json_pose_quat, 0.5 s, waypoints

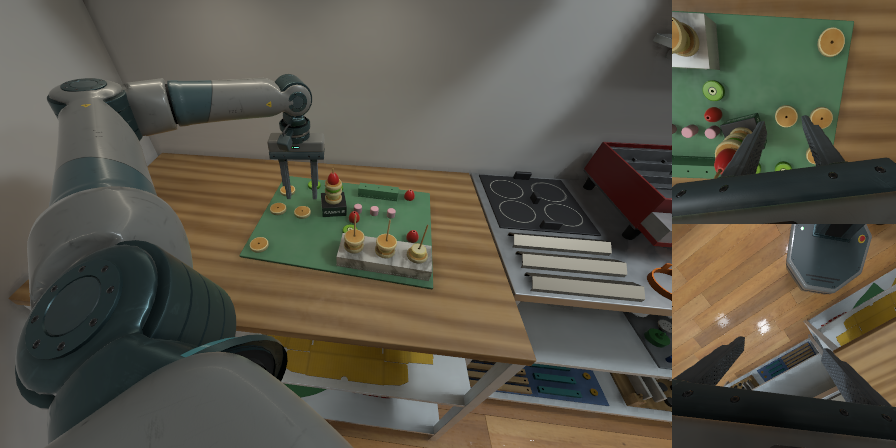R 463 -240 239, 0 0 -100, 0 100 0, 128. L 469 583 87, -1 -1 -100, -73 69 0, 59. Base. Head 47 44. Camera 110 62 579, 49 53 -70, 73 -68 0
{"right": {"position": [0.463, -0.240, 0.239], "rotation": [0.001, 0.000, -1.000, 0.000], "gripper": 0.128}, "left": {"position": [0.469, 0.583, 0.087], "rotation": [0.004, 0.395, -0.919, 0.001], "gripper": 0.059}, "base": [0.000, 0.000, 0.000], "head": [0.820, 0.768]}

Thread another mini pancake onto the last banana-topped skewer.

{"right": {"position": [0.463, -0.241, 0.238]}, "left": {"position": [0.468, 0.590, 0.023], "rotation": [0.001, 0.395, -0.919, -0.001]}, "head": [0.819, 0.768]}
